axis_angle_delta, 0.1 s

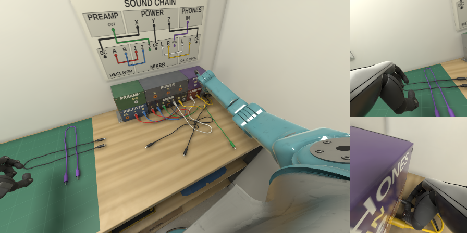R 616 -566 17, 46 6 -88, -21 -96 -18, 0, tips 16 37 107, 18 57 109, 7 46 62. L 524 242 119, 38 -28 -88, -90 -32 -29, 12, tips 17 -28 107, 17 -66 108, 6 -44 74. Base. Head -33 45. Camera 149 -44 510, 59 -39 -71, -55 -84 0

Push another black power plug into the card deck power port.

right position: 0.9 0.0 0.2; rotation: -0.06 -0.97 0.21 0.4; thumb: 0.6 2.8 -2.2; index: 0.8 -2.8 -2.5; middle: 0.0 0.0 0.0
left position: 0.1 0.0 0.0; gripper: 1.2; thumb: -0.1 0.0 0.0; index: 0.0 0.0 0.0; middle: 0.0 0.0 0.0
base: 0.0 0.0 0.0
head: -0.1 0.0
